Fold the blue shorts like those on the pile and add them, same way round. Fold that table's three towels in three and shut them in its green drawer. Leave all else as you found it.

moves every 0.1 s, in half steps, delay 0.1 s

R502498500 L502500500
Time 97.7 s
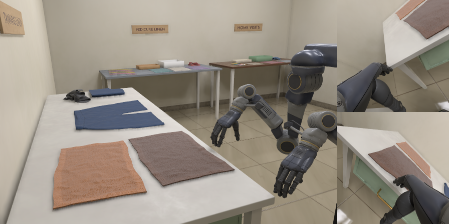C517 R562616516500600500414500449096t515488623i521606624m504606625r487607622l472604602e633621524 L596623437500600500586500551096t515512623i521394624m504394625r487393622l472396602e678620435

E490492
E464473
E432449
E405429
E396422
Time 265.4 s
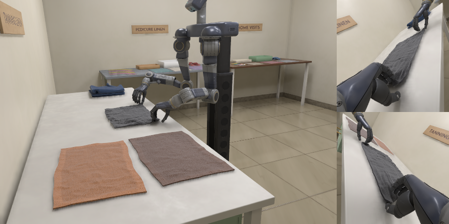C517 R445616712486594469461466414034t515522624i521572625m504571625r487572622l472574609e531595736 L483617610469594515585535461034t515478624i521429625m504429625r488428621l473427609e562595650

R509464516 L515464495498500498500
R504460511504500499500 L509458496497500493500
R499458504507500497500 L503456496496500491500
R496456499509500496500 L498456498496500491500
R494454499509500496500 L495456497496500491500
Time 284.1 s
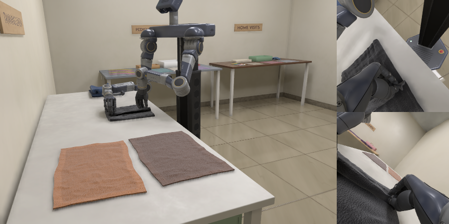C517 R409616642515582444529442423000t515539624i522555627m502554625r487553622l471554610e450594737 L458616664517588456531453417000t516461624i522446626m503448624r487447622l471446610e515573619

Rt501479501i499518499m502517500r501515499l502515499 Lt499521501i499480499m501480500r501485499l502485499
Ri500513499m501511500r501508499l501507499 Lt500516501i500487499m501491500l501493499
Rt500495500i500504500m501505500l501503499 Lt500505500i500496499m500498500l501496499
Lr500499500
Rt500501500i500499500 Li500502500m500502500
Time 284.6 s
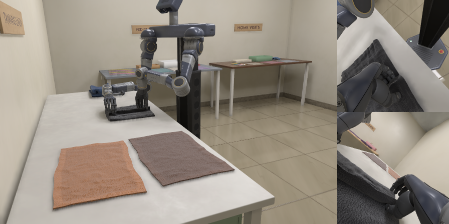C517 R409616642515582444529442423038t515520624i521574625m504573625r487573622l472574609e450594737 L459616664517588456531453417039t515480624i521426625m504426625r488428621l472426609e515573619

Rt500501500 Lm500501500
Lt500499500
hold
hold
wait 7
R497494510502500501500 L499494512
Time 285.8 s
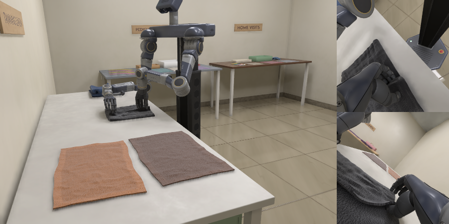C517 R409616642515582444529442423037t515521625i521573625m504572625r487573622l472574609e450594737 L458616664517588456531453417036t515479624i521428625m504428625r487427621l473425609e515573619

R493488522 L495488524502500501500
R488480536504500501500 L489482534503500502500e471492505
R486476545508500503500 L484476543506500502500
R485474546515500507500 L483472548512500504500
R486470545521500509500 L485472546517500508500
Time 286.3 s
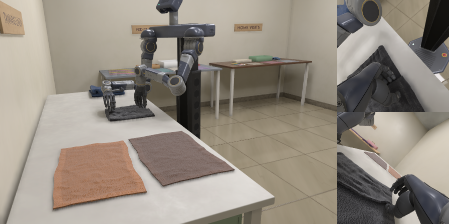C517 R406612652513586450530449420037t515521625i521573625m504572625r487573622l472574609e451594738 L455611674515591461532458415036t515479624i521428625m504428625r487427621l473425609e508571621

R486468545526500509500 L486472545520500507500
R487470543527498508500 L486472545520500507500
R484476543528498509500 L486478545521500509500
R483484545527500511500 L486486545521500509500
R485492546523500510500 L485492546518500506500
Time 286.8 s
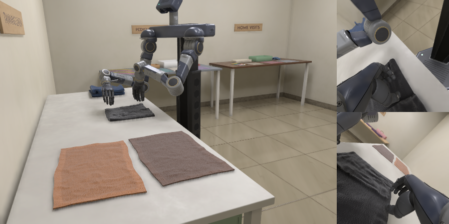C517 R401605665505596473534473410037t515521625i521573625m504572625r487573622l472574609e446593737 L450605687508597479534478409036t515479624i521428625m504428625r487427621l473425609e507574625

R486498547520500507500 L485498546516500505500
R486502547518500506500 L483504548515500507500
R488504549518500506500 L483506548515500507500
R488510549518500506500 L483510545514500505500
R488514549518500506500 L484514543514500505500e495506516
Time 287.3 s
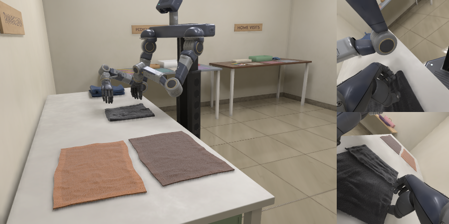C517 R396607679498599490535491407037t515521625i521573625m504572625r487573622l472574609e444593738 L445607700503600493535492407036t515479624i521428625m504428625r487427621l472425609e505576631

R491514541514498505500 L488514536511500506500
R495512529509498504500 L492512527509500504500
R499506514506500502500 L496506515
hold
hold
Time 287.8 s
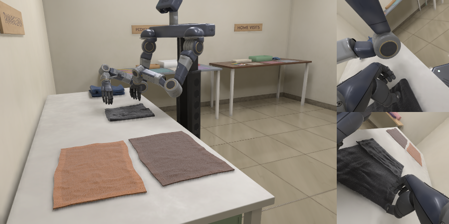C517 R394609686496600498535500406037t515521625i521573625m504572625r487573622l472574609e444593739 L442609706501600500535499406036t515479624i521428625m504428625r487427621l472425609e504578633

hold
hold
L503500500
hold
hold
L503500500
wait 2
R502506501 L503506500
R502514501 L502514501
R502522501 L499522502
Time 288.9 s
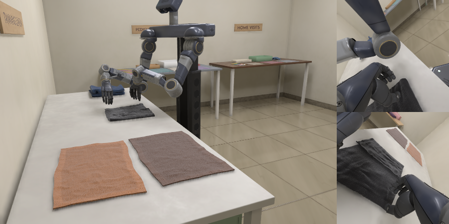C517 R394610686496600498535500406037t515521625i521573625m504572625r487573622l472574609e445593739 L442610706501600500535499406036t515479624i521428625m504428625r487427621l472425609e505578633

R500528500500500503500 L499528502
R502532501 L502532501502500501500
R502532501 L503532500
R503524500 L503524500
R503516500 L502518501
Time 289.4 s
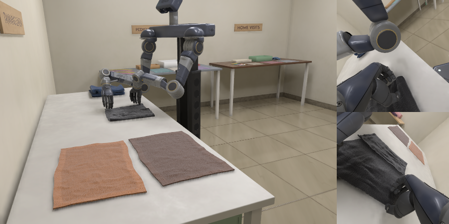C517 R394619686495600498535500406037t515521625i521573625m504572625r487573622l472574609e448594740 L441618706500600500535500406036t515479624i521428625m504428625r487427621l472425609e508581635

R503508500
R502502501
L503498500
hold
L503500500
R503500500
R503502500 L502502501
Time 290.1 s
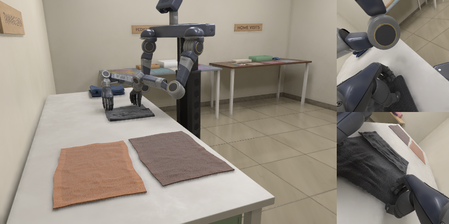C517 R394620686495600498535500406037t515521625i521573625m504572625r487573622l472574609e449594740 L441620706500600500535500406036t515479624i521428625m504428625r487427621l472425609e508581635

L502504501
R502502501
L503502500
Ri500500501
L503504500
R502502501
hold
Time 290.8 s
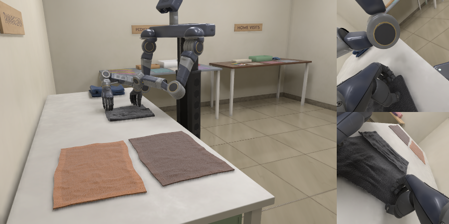C517 R394621686495600498535500406037t515521625i521572626m504572625r487573622l472574609e449594740 L441621706500600500535500406036t515478624i521428625m504428625r487427621l472425609e509581635

hold
Ri501500500m499500500 Lt500500501
L502504501
Li501499501
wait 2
Lt500501500
R503504500t500505500i500495500m501496501r500496500l500495500 L503506500t500495500i500506500m500504500r500504500l500505500
R502502497i500494500m501495500r500495500l500494500 L502506497t500494499i500507499m500505500r500505500
R504502495t500505500i500494500m500495500r500495500 L504504495i499508499r500505500l500505500
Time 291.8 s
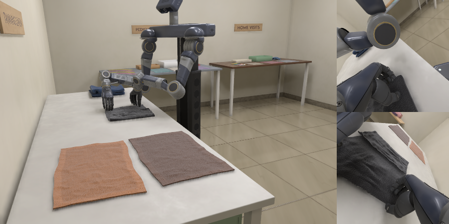C517 R394621686495600498535500406030t515524625i521569626m504569626r487570622l472571609e449594740 L441621706500600500535500406031t515477625i522432626m504430625r487430622l472428609e509581635

R504504495t500505500i500493500m500494500r500495500l500495500 L505504494t500494500i499507500m500505500r500505500l500505500
R504504495t500505500i500494500m500495500r500495500l500495500 L505504494m500505500r500505500l500505500
Rt500505500i500494500m500495500r500495500l500495500 L504504495i500505500m500505500r500505500l500505500
R502504497t500505500i500493500m500495500r500495500l500495500 L504506495t500495500i500507500m500505500r500505500l500505500
R504504495t499505500i500493500m500495500r500495500l500495500 L505506494t500495500i500507500m500505500r500505500l500505500
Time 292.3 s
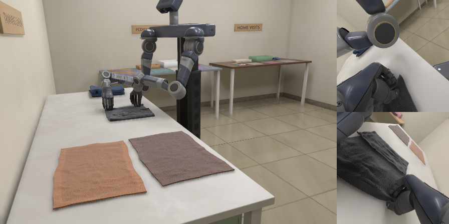C517 R395621684495600498535500406016t516531625i521561626m504562625r487563622l472563609e449594740 L442621705500600500535500406016t515470625i521440626m504437625r487438622l472435609e510581635

R504504495t499505500i500493500m500495500r500495500l500495500 L505504494t500495500i500507500m500505500r500505500l500505500
R504504495t499505500i500492499m500495500r500495500l500495500 L505504494t500495500i500508499m500505500r500505500l500505500
R504504495t500505500i500492499m500495500r500495500l500495500 L505504494t500495500i500508499m500505500r500505500l500505500
R504504495t500506500i500493499m500495500r500495500l501495500 L505506494t500494500i500508498m500506500r500505500l500505500
R504504495t500508499i500498499m500495500r500495500l501495500 L505506494t500493499i500503499m500506499r500505500l500505500
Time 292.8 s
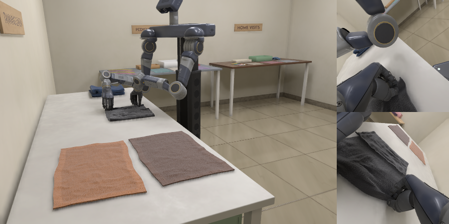C517 R395621682495600498535500406004t515534626i522552626m504554626r487555622l472555609e449594739 L443621703500600501535501406006t515465625i521447626m504443626r487445622l472443609e511582634

Rt500504499m500495500r500495500l500495500 L505504494t500497499m500507499r500505500l500505500
Rm500494499r500494500l500495500 Lm500508499r500506500l500505500
Rt501515496i499493498m500498499r500495500 Lt501488496i499508497m500505497r500505500l501505500
Rt503532488i498485494m501495496 L501504498t503471489i498516494m501508495
Rt506545477i497477489m501491494 Lt506458479i498523489m501511493
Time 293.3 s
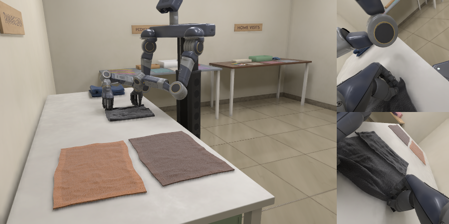C517 R395621682494600498535500406000t515535626i521551626m504550625r487547622l472549609e449594739 L443621703500600500535500406003t515465625i520448626m504446626r487452622l472451609e512582634

Rt507548473i497474487m501489494 Lt506455474i498525487m501513492
Li499526487
hold
Rm501489493 Lt506457475
Ri496474486m501488493
R503502500 L503502500
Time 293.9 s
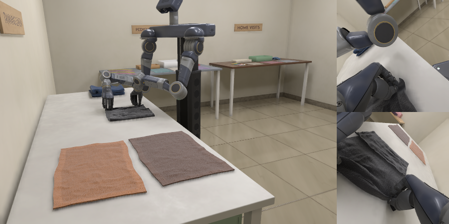C517 R395621682494600498535500406000t515537625i522551626m505551625r487547622l472549609e449594739 L443621703500600500535500406000t515462625i521448626m503447625r487452622l473451609e512582634

R503494500 L503494500
R503484500i496473486m502489494 L503484500
R504470495 L504468495
R505460494 L506458492t506457475i497527486m501513494
R504458491501500498500 L507456490
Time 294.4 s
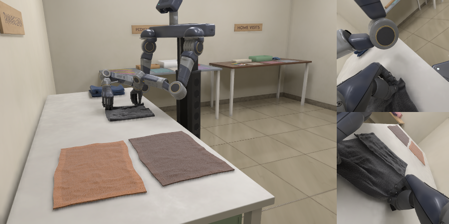C517 R396616681495600498535500406000t515539625i522553626m502549625r487547622l472549609e447594739 L443616702500600500535500406000t515461624i521447626m503447625r487453622l473451609e511581633

R507460488 L507458488
R508462483 L508460483t506457475i497528486
R510464480502500501500 L511462479502500501500
R511466476503500502500 L512462474503500502500
R513466473503500502500 L513464470506500502500t507456475m504512494
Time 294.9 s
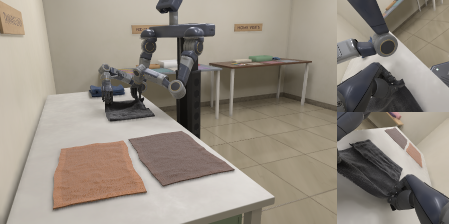C517 R397606677495600500535502406000t515539625i522553626m502549625r487547622l472549609e441592736 L445605697499600501535501406000t515460625i521447626m501449625r487453622l473451609e512579630

R515472471504500501500 L514470468506500502500
R513476470504500501500 L516476467506500502500
R513478467506500502500 L515478464508500503500
R515482464508500503500 L516480462510500503500t505457474e534504488
R516484462509500504500 L518482461512500504500
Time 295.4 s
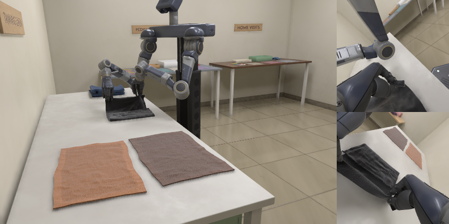C517 R400599669493600505535507407000t515539625i522553626m502549625r487547622l472549609e435589732 L448597688497600508535509407000t517459625i522447627m508447626r487453622l473451609e520580627

R518484461509500504500 L520486457512500504500
R518488461509500504500 L520490457512500504500
R516492462509500504500 L519494459510500503500
R516498462509500504500 L517498458510500503500
R516502462508500503500 L517504458512500504500
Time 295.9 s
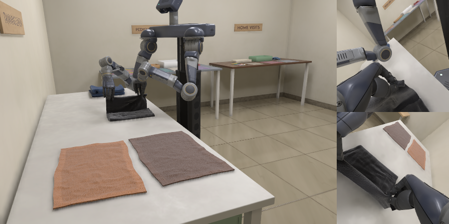C517 R404596659490599513535516408000t515539625i522553626m502549625r487547622l472549609e430587726 L452594678493598518535520408000t516460625i522447627m508447626r487453622l473451609e529583628

R518506461508500503500 L517508458512500504500
R518508461509500504500 L518508456512502504500
R516510462509500504500 L517510458512502504500
R515510464508500503500 L518514461510500503500
R514514465509500504500 L516518462510500503500
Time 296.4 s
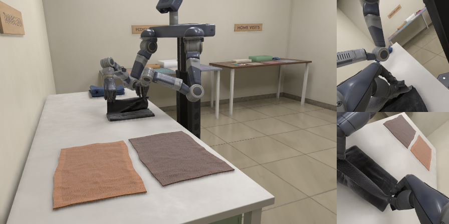C517 R408598647486596523534526410000t515539625i522553626m502549624r487547622l472549609e427582717 L457597665489594531533533411000t516460625i522447627m508447626r487453622l473451609e539586632

R514516465509500504500 L515520464512500504500e520504507
R514522468509500504500 L516524467514500505500e518504509
R512526471510500503500 L516530467512500504500e514504511
R511530476510500503500 L512534471512500504500e510504510
R509532479511500506500 L510536477514500505500e506504509
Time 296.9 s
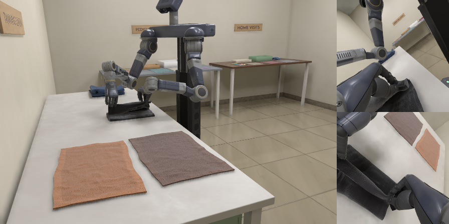C517 R411604638483593532533536413000t515539625i522552626m502549624r487547622l472549609e427579710 L461603655484590542532544416000t516460625i522447627m508447626r487453622l473451609e543588636

R508536483511500506500 L508540483514500505500e504504508
R505536486509500504500 L507540488514500505500
R505530494509500504500 L506534492512500504500
R502522497506500502500 L504526495508500503500
L501514498
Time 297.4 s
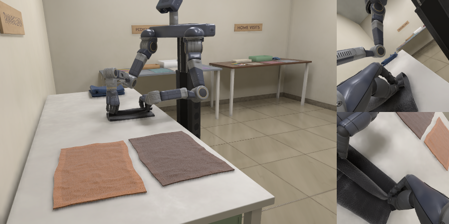C517 R413613635479589542531546417000t515539625i522552626m502549624r487547622l472549609e427577706 L462613651480583553529556423000t517460625i522447627m508447626r487453622l473451609e543589638

R502502501 L502504501500500500500
hold
L500498503
R500498503502500501500
hold
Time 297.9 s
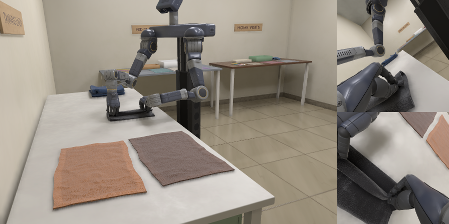C517 R413614635479588542531547417000t515539625i522552626m502549624r487547622l472549609e428577706 L462614651480582553529557423000t517460625i522447627m508447626r487453622l473451609e543589638

hold
L498500503
hold
L500498503
L502498501
hold
